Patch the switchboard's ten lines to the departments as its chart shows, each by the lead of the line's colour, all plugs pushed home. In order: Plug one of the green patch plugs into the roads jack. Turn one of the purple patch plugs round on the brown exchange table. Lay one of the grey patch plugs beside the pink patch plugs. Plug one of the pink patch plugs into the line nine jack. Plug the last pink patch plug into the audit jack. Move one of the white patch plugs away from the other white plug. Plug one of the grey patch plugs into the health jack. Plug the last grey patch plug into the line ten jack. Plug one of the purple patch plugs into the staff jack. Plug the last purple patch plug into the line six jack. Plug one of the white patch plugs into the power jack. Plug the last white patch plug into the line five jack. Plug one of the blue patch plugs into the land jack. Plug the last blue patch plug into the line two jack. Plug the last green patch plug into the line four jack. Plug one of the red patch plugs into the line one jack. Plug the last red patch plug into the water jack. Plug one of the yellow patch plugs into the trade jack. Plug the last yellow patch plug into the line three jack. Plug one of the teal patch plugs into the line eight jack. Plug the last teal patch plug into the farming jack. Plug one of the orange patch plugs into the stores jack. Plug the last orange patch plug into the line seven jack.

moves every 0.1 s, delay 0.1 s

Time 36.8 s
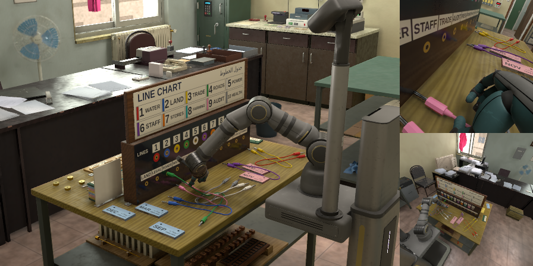C519 R491731762464587534569500573015t514520590i514558592m506537562e549639718

hold
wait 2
R497502505e498504498
R493504510
R489506516
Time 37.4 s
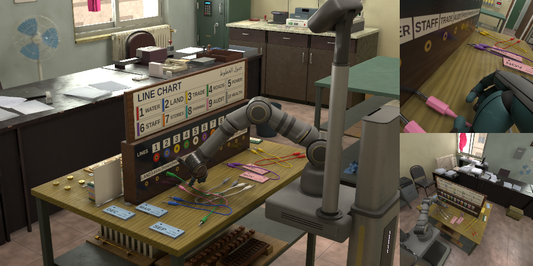C519 R490732762464587534569500573015t514520590i514558592m506537562e549641718

R488507518
R491509515
R494511509
R498509505
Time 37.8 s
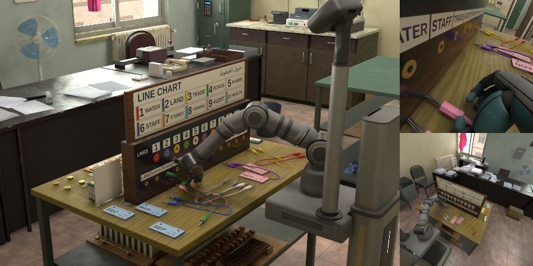C519 R486735768464587534569500573015t514520590i514558592m506537562e546646721

R500507503500500501500
hold
hold
hold
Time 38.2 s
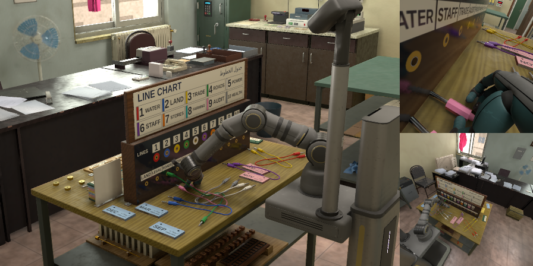C519 R486737768463586534569500573015t514520590i514558592m506537562e546647721

R503499502500502500500
R506499503500504500500
R511499506500508500500
R515499508500512500500
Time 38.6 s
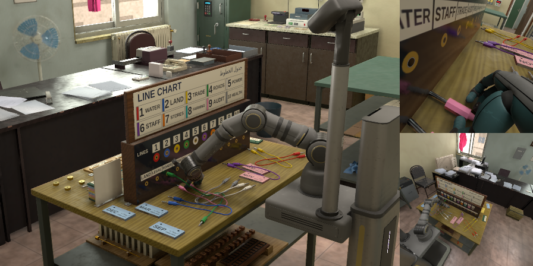C519 R487737769464586535571500571015t514520590i514558592m506537562e546647721

R519499510500515500500
R520499510500515500500
R520500510499516500500
R521500511499516500500
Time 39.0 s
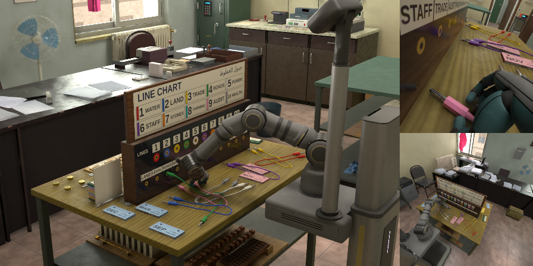C519 R494737772471586541582500557015t514520590i514558592m506537562e546648723

R521500511500517500500
R522500511500517500500
R520499510500516499500
R518498508500514499500
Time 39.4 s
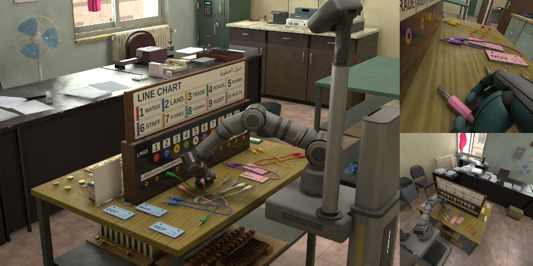C519 R502737776480587546592501539015t514520590i514558592m506537562e547649727

R513497505500511500500
R508494501501508500500
R504489497501507500500
R503485494502507501500
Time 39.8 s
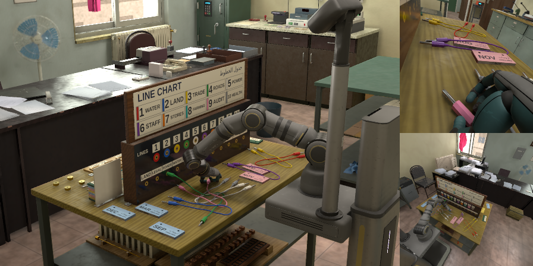C519 R506735778487586549596500527015t514520590i514558592m506537562e547649728

R502486494502507501500
R502489496502506500500
R501493498
hold
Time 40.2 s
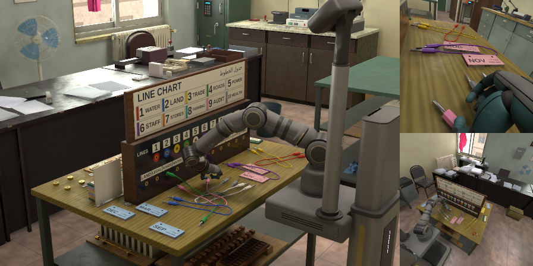C519 R507731776490585552598500519015t514520590i514558592m506537562e547647727

hold
hold
R502500500500502500500i500501500
R504500500500505500500
R507500499499509501500
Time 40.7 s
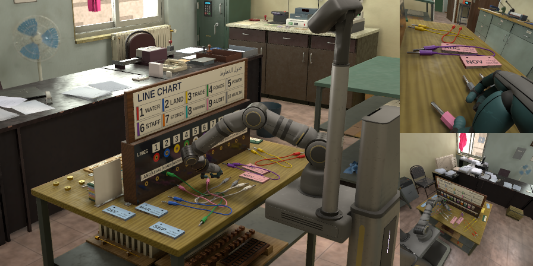C519 R507731776491585552599500517015t514520590i514559592m506537562e547648727

R510500498499512501500
R513500497499517501500
R515501496498520500500
R516501496498522500500
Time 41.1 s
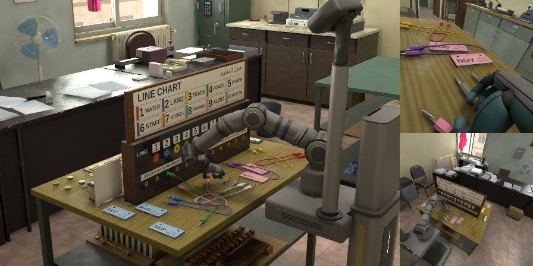C519 R511731775499585552600501500015t514520590i514559592m506537562e547649729

R516501496498522500500
R515500497499520500500e504506516
R513501498498517500500e505506518
R510500499499512500500e505504515
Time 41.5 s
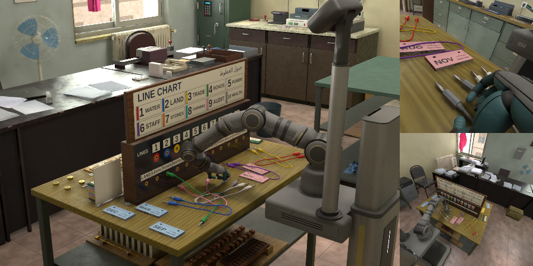C519 R517731773512586549597501474015t514520590i514559592m506537562e548651734

R507500499499509500500e503503508
hold
R502500500
hold
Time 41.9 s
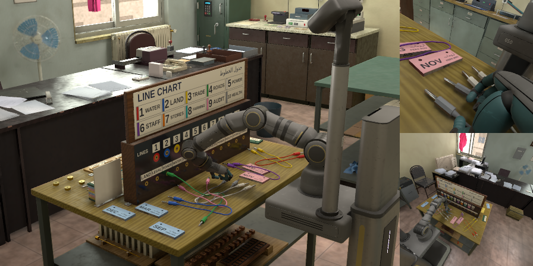C519 R519731772517587546593500465015t514520590i514559592m506537562e549652736

hold
hold
R502502506
R504505512
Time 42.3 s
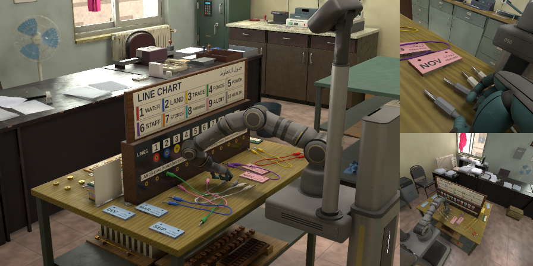C519 R519731773517587546594500465015t514520590i514559592m506537562e549652736

R505509516
R505511514
R505510509
R505508504
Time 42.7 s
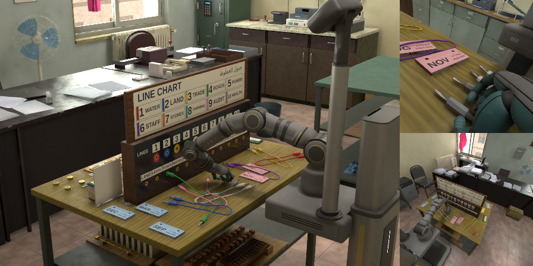C519 R521735778517587546594500465015t514520590i514559592m506537562e549655738

R505506501
R504504500
R503502499
hold
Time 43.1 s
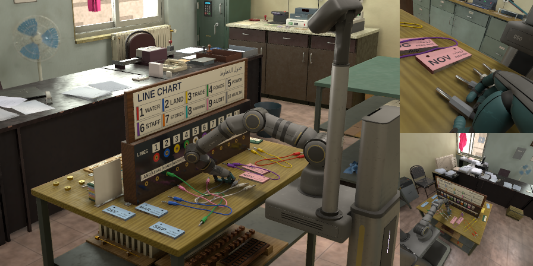C519 R522737778517587546594500465015t514520590i514559592m506537562e550655739

hold
hold
Rt500503500i500497500
Rt500505500i500495500
hold
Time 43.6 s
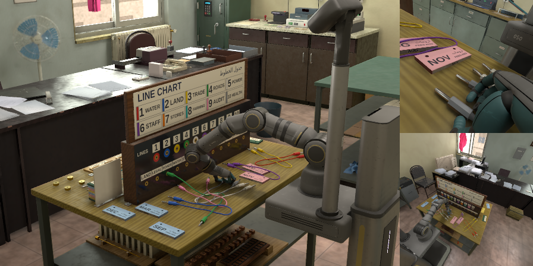C519 R523737777517587546594500465014t514521590i514558592m506537562e550655739

Ri501495500
Ri501495500
Ri501495500
Rt500502500i500495500
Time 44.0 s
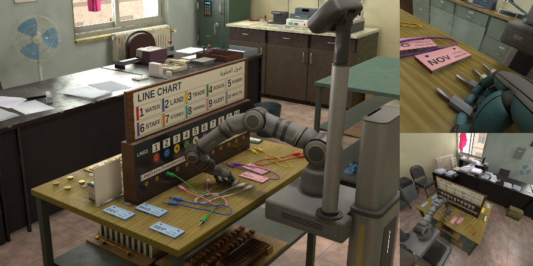C519 R523737777517587546594500465007t514525591i515552592m506537562e550655739

Rt501503498i501495497
Rt502514493i503486491m500500498
Rt503523485i505479483m500500497
R500499501t504525483i506478481
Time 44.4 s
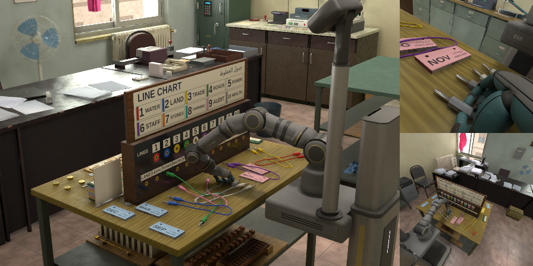C519 R523737777517587546594500465004t515527589i515549591m506537561e550655739

R499497501t504525484i506477481m500500497
R498494501500498499500t504525484
R496489500500496499500i506476481m500500497
R493484499500494500500
